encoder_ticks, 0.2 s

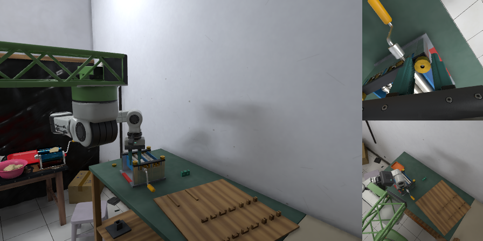R joints -94 83 89 131 -85 -96 -92, 589 153 133, 0 1 -100, -82 57 0, 31. Torso joints 354. Base. Camera -2 -701 569, 72 67 -21, 69 -73 4
979,2988,3059,3540,1083,959,997,31,354,0,0,2048

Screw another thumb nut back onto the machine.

980,2974,3049,3540,1087,941,690,31,354,0,0,2048
